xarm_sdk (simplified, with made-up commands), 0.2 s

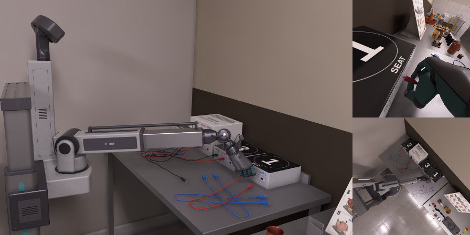R 820 -402 30, 38 8 -92, 7 -100 -6, 0, tips 18 36 104, 20 58 102, 7 32 70, -7 29 64, -17 31 56. Base. Camera -127 -1646 683, 40 89 -24, 92 -40 3
arm.set_servo_cartesian([819.9, -402.3, 29.7, -176.3, -22.4, 2.7])
arm.set_gripper_position(0)
arm.move_thumb(17.7, 36.2, 103.6)
arm.move_index(19.5, 57.8, 102.4)
arm.move_middle(6.9, 32.1, 69.9)
arm.move_ring(-7.5, 29.0, 63.6)
arm.move_little(-16.9, 31.4, 56.3)
base.move(0.0, 0.0, 0.0)

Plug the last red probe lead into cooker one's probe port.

arm.set_servo_cartesian([824.6, -401.6, 29.5, -176.3, -22.3, 2.8])
arm.set_gripper_position(4)
arm.move_thumb(20.7, 57.1, 89.4)
arm.move_index(24.0, 37.3, 86.9)
arm.move_middle(6.8, 32.1, 70.2)
arm.move_ring(-7.8, 28.7, 63.1)
arm.move_little(-16.6, 30.9, 57.2)
